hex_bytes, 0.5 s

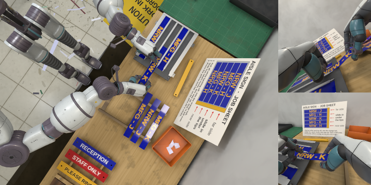R 22 969 139, 32 82 49, 84 0 -54, 15, tips 21 33 154, 23 83 155, 9 54 93. L 82 954 247, 50 80 -34, -67 60 43, 0, tips 30 -55 100, 26 -61 154, 8 -54 93. Base. Camera 1041, 0 100 8, 100 0 0

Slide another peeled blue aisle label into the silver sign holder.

7F6804806800800800DFA8008008008008008008008008007E39449CA800800800FFF800800800800800800800800800800800800
